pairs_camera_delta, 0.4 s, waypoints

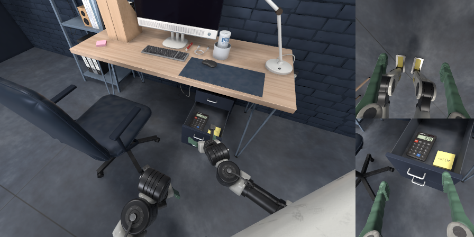R 136 115 842, -8 -10 99, 99 -9 7, 124. L -66 345 627, 0 63 78, 93 -28 23, 124. Camera 963, 0 -63 -78

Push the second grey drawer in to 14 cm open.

R: position x=-2 y=+48 z=+51 rotation rx=+0.0 ry=+0.1 rz=+0.0 | L: position x=+0 y=+0 z=+0
